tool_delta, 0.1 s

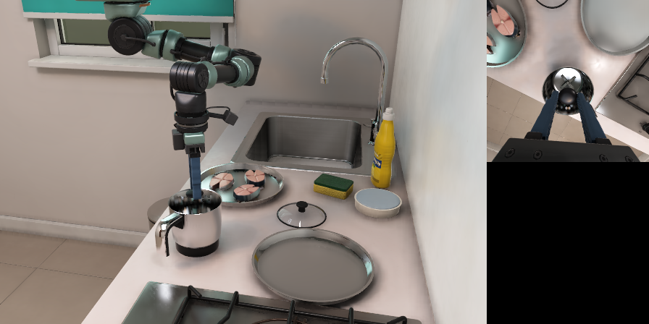R -105 460 883, 0 100 0, 21 0 -98, 37. Camera 603, 0 41 91, 100 1 0

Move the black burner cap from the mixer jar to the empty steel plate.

R506504500500500501490
